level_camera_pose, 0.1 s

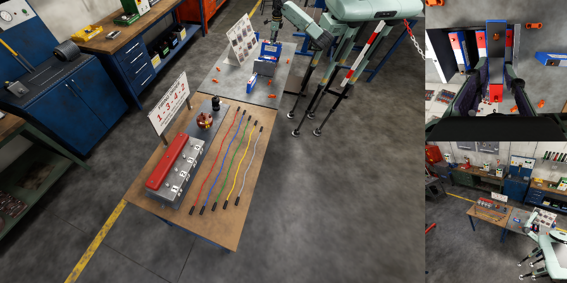R 400 695 1372, 0 100 0, -44 0 -90, 27. Base. Camera 947, -6 82 57, 100 7 0
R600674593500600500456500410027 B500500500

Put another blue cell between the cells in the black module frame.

R596675596500600500461500408017
